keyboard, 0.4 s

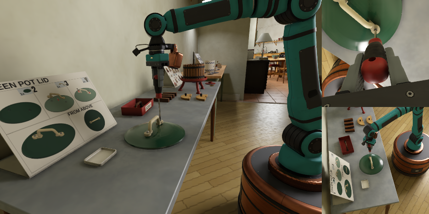R -17 113 734, 0 100 0, -53 -1 85, 31. Camera 319, -1 28 96, 100 5 0

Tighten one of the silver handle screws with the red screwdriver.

> r1 w1 e12 x10
